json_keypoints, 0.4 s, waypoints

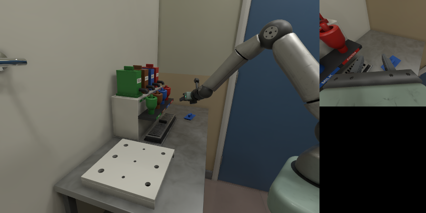R 726 -80 164, 84 -29 -46, -35 -94 -5, 54. Base. Camera 80 697 437, 72 -62 -31, -64 -77 3
{"arm": {"points": [624.9, -45.4, 219.0, 738.8, -45.5, 166.2, 713.1, -114.7, 162.6]}, "base": [0.0, 0.0, 0.000]}

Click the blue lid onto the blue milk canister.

{"arm": {"points": [666.5, -99.8, 119.6, 765.6, -143.3, 56.0, 714.6, -196.8, 56.0]}}
